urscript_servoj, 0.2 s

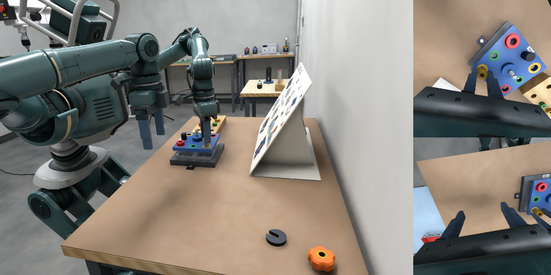R joints 122 52 -99 119 -65 95 -119, 359 -193 164, -1 0 -100, -10 99 0, 81. L joints 117 11 -112 91 -62 75 -79, 434 -5 89, -1 -1 -100, -50 87 0, 22. Torso joints 277. Base. Camera 658 -742 395, -27 89 -37, 96 26 -7
servoj([2.1251, 0.9044, -1.7230, 2.0829, -1.1278, 1.6592, -2.0736]) # right
rq_move(67) # right
servoj([2.0435, 0.1861, -1.9489, 1.5877, -1.0769, 1.3080, -1.3724]) # left
rq_move(204) # left
set_torso([0.277])
set_base([0.000, 0.000, 0.0000])

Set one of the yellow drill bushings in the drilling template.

servoj([2.1246, 0.9037, -1.7231, 2.0807, -1.1275, 1.6598, -2.0750]) # right
servoj([2.0380, 0.1865, -1.9538, 1.5912, -1.0824, 1.3009, -1.3711]) # left
rq_move(255) # left
set_base([0.000, 0.000, -0.0001])
